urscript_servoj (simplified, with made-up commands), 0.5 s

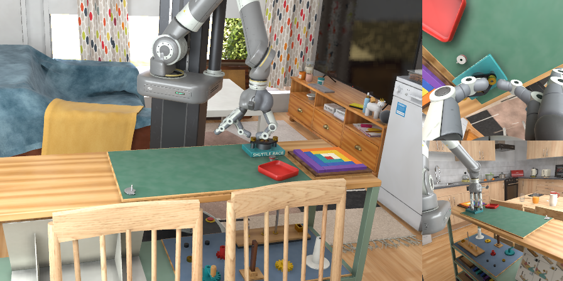R joints -93 31 -42 114 18 52 111, 314 442 909, 0 0 -100, -4 -100 0, 15, tips 0 -20 158, 30 122 160, 0 18 160, -30 125 157. Torso joints 743. Base. Camera 1932 750 1494, -90 -26 -35, -29 95 6
servoj([-1.6303, 0.5465, -0.7364, 1.9958, 0.3074, 0.9040, 1.9408])
rq_move(230)
set_thumb([0.000, -0.020, 0.158])
set_index([0.030, 0.122, 0.160])
set_middle([0.000, 0.018, 0.160])
set_ring([-0.030, 0.125, 0.157])
set_torso([0.743])
set_base([0.000, 0.000, 0.0000])

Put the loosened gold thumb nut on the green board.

servoj([-1.7199, 0.6001, -0.8578, 1.9933, 0.3967, 0.9556, 2.3263])
rq_move(255)
set_thumb([0.000, -0.018, 0.157])
set_index([0.030, 0.125, 0.157])
set_middle([0.000, 0.014, 0.159])
set_ring([-0.030, 0.125, 0.156])
set_base([0.000, 0.000, 0.0004])
